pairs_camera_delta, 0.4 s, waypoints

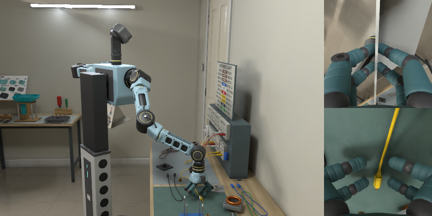R 179 434 1402, 2 99 14, 93 -7 37, 28, tips 19 -22 109, 19 22 109, -19 22 109, -19 -22 109. L -435 -136 2326, -21 98 5, 77 13 62, 0, tips 19 4 129, 19 -9 129, -19 -9 130, -19 3 129. Base. Camera 713, 1 -98 -21

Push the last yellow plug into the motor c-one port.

R: position x=+1 y=-14 z=-3 rotation rx=+0.1 ry=-0.8 rz=-0.2 grip=+3 thumb thumb_x=+0 thumb_y=-1 thumb_z=+0 index index_x=+0 index_y=+1 index_z=+0 middle middle_x=+0 middle_y=+1 middle_z=+0 ring ring_x=+0 ring_y=-1 ring_z=+0 | L: position x=+0 y=-1 z=+0 rotation rx=+0.1 ry=+0.0 rz=-0.1 thumb thumb_x=+0 thumb_y=-18 thumb_z=-11 index index_x=-1 index_y=+32 index_z=-24 middle middle_x=+1 middle_y=+38 middle_z=-33 ring ring_x=+1 ring_y=-34 ring_z=-28 | base forward=+1 left=+1 turn_left=+0.0
